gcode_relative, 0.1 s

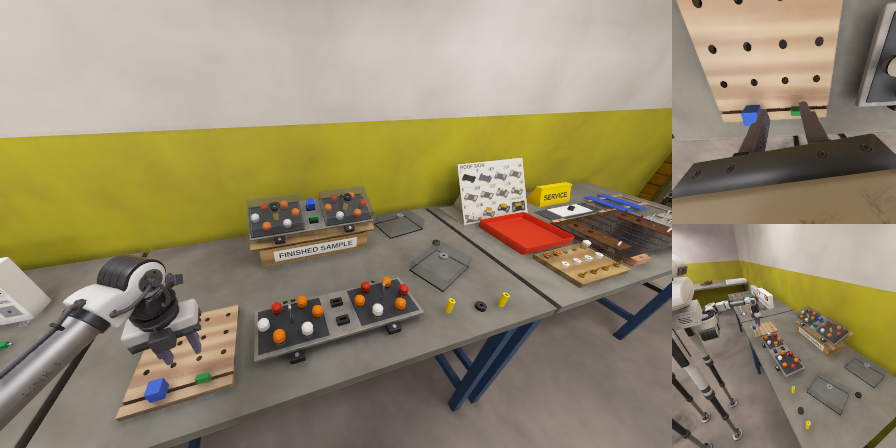R 601 212 93, 0 0 -100, 16 -99 0, 42. Base. Camera 256 -26 582, 81 -25 -53, -29 -96 0

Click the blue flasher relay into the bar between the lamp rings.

G91 G1 X-7.7 Y16.4 Z-2.8 A-0.2 B0.2 C-2.4 S42.1
